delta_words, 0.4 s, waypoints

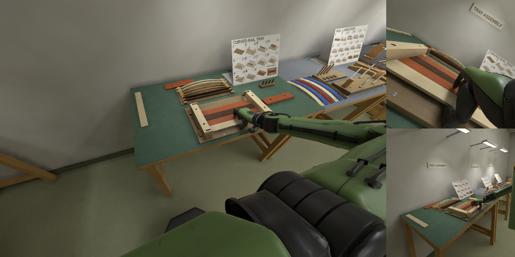R 247 553 491, -19 94 28, -31 -33 89, 29, tips 16 16 107, 16 77 107, 6 43 74, -10 40 66. Base. Head -23 52. Camera 577, 0 78 62, 100 0 0

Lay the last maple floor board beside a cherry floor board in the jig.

R up 77 away 1 open 1i500499500m500500499r500500499 B500500500
